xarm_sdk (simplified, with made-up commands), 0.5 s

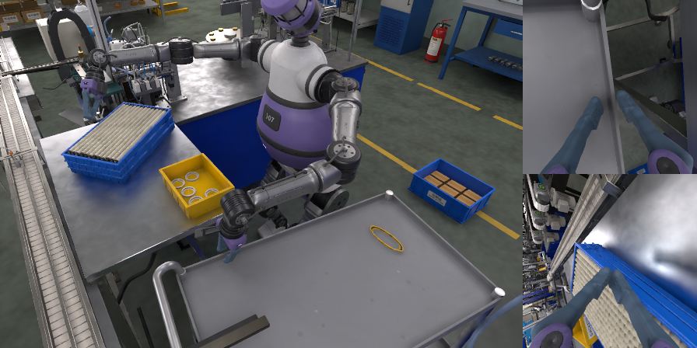R 783 -263 1048, 49 53 -70, -53 -45 -72, 0. L 623 428 886, 11 -21 -97, -2 -98 21, 24. Camera 886 1001 1699, -43 -64 -64, -83 56 0
right.set_servo_cartesian([783.3, -263.2, 1047.5, -134.1, 3.3, -45.9])
right.set_gripper_position(0)
left.set_servo_cartesian([623.3, 428.0, 886.4, 168.0, -6.5, 0.1])
left.set_gripper_position(202)

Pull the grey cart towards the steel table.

right.set_servo_cartesian([783.1, -263.1, 1047.9, -134.1, 3.3, -45.9])
left.set_servo_cartesian([573.6, 505.3, 919.3, 173.9, -9.1, -1.5])
